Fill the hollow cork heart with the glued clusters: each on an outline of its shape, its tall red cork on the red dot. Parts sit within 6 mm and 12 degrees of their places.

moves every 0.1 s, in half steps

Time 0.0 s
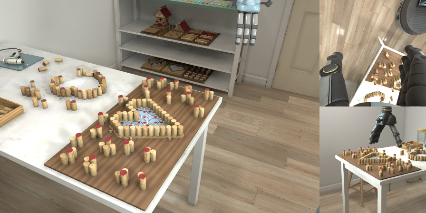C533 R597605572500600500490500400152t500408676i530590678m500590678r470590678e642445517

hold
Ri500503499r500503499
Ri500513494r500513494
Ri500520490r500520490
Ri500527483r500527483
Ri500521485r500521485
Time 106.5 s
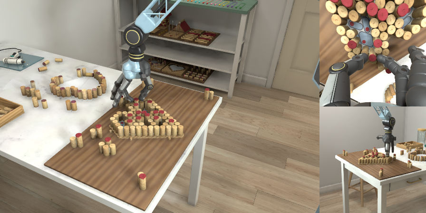C533 R478660518498600499405497468022t500476676i530597676m500521678r470595676e558509491

Ri500506497r500507497
Ri500515491r500516491
R500496500i500516490m500501500r500517491
R500482500t500499500i500515490m500501500r500516490
R502468504i500513490r500514490
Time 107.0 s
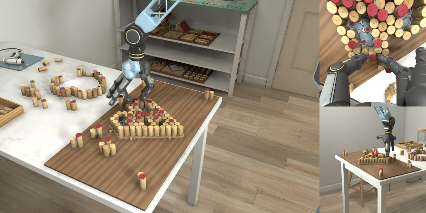C533 R479658518498600499405497468029t500473676i530614666m500525678r470613666e558508491

R505462523500496500500i500510492r500511491
R512466553500492500500
R521480591500486500500i500505496
R529494621500482500500e546548550
R535500640500482500500r500501499
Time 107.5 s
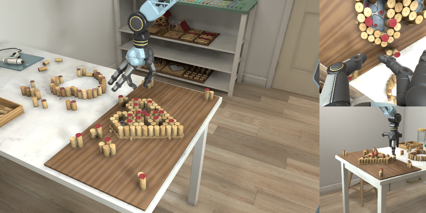C533 R482651533498600499408498461029t500472676i530624658m500525678r470624658e566510498

R534502645500482500500
R531500635502480501500
R527502617502482501500
R520506578503490500500
R510510541503496500500
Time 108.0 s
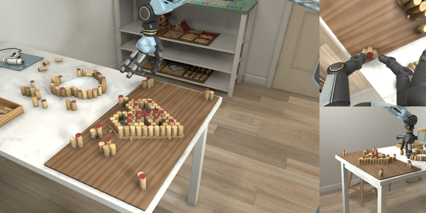C533 R491652569498600498416497445029t500472676i530623658m500525678r470625657e572529506

R501510513
R499510502
R500508500
R500504500
hold
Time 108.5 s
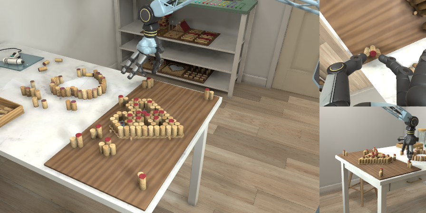C533 R491655571498600499417498445029t500472676i530623658m500525678r470625657e571532506

hold
R498510499
R498522499
R498528499
R500526500t500502500m500498500
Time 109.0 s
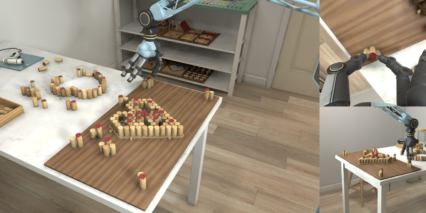C533 R491659571498600499417498445029t500472676i530623658m500525678r470625657e571535506

R501518498t500505500m500495500
R500510500m500495500
Rt500505500m500495500
Rt500505500m500495500
Rt500503499i500501499m500495498r500499501
